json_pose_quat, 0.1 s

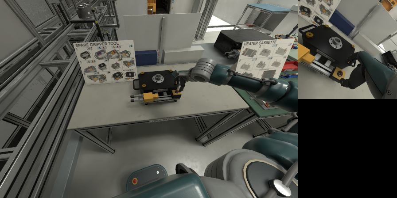R 481 -320 998, 4 1 -100, 98 -18 4, 52, tips 15 13 124, 24 80 125, 6 80 126, -10 40 65, -22 39 58. Base. Head -17 52. Camera 124 -27 1422, 59 -18 -79, -29 -96 0
{"arm": {"position": [0.481, -0.320, 0.998], "rotation": [0.010, 0.767, 0.642, 0.018], "gripper": 0.052, "thumb": [0.015, 0.013, 0.124], "index": [0.024, 0.080, 0.125], "middle": [0.006, 0.080, 0.126], "ring": [-0.010, 0.040, 0.065], "little": [-0.022, 0.039, 0.058]}, "base": [0.000, 0.000, 0.000], "head": [-0.295, 0.908]}

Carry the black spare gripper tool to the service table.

{"arm": {"position": [0.481, -0.320, 1.001], "rotation": [0.009, 0.767, 0.642, 0.017], "index": [0.024, 0.081, 0.125], "ring": [-0.010, 0.041, 0.066], "little": [-0.021, 0.039, 0.059]}}
